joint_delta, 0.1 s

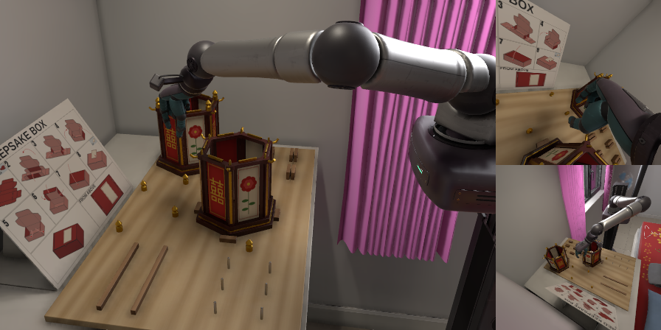R joints -37 73 -74 81 66 35 7, 701 -93 236, 7 -7 -100, 73 -68 10, 20, tips 15 22 124, 15 70 125, 6 44 74, -10 40 66, -21 39 60. Torso joints 830. Base. Camera 382 906 696, 12 -87 -48, -99 -13 0

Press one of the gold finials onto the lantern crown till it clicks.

R640553561321525484451491t500510498i501491498m500500499r500500499l500500498 B500500500
